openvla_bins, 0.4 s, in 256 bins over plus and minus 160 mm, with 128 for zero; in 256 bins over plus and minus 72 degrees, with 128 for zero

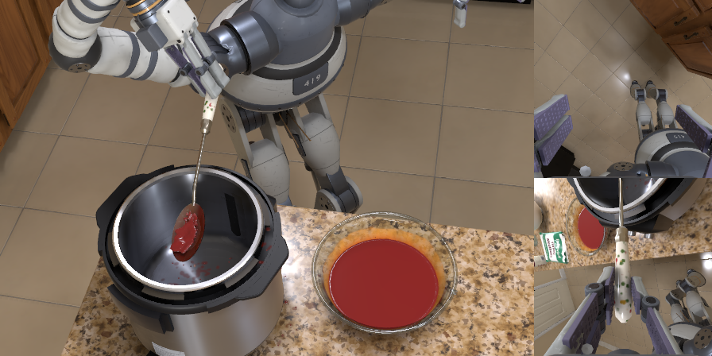R -93 -149 1290, 52 72 46, -72 9 69, 20. L 402 -306 1496, 8 64 77, -84 46 -30, 120. Camera 1200, -8 -64 -77

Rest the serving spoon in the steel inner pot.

126 138 117 140 148 121 0 128 128 128 128 128 128 255
